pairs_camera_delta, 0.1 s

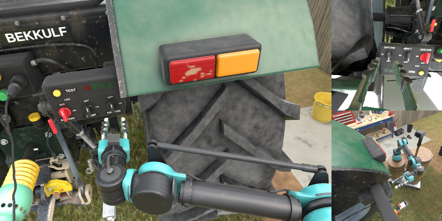R -168 43 779, -17 -52 84, -98 2 -18, 40. Camera 1838, -7 -80 -59

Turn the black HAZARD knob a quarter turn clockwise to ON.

position x=-9 y=-12 z=+18 rotation rx=+4.0 ry=+3.2 rz=-5.7
